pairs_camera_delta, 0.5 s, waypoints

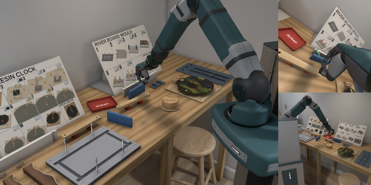R 12 -48 1587, -3 85 53, -52 -46 72, 0, tips 18 35 106, 19 54 108, 7 44 68. Base. Camera 1682, 0 -88 -48

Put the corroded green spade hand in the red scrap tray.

position x=-99 y=+37 z=-61 rotation rx=+0.9 ry=-11.2 rz=-8.1 thumb thumb_x=+0 thumb_y=+2 thumb_z=-1 index index_x=+0 index_y=-3 index_z=-1 middle middle_x=+0 middle_y=+0 middle_z=+1 | base forward=+0 left=+0 turn_left=+0.0
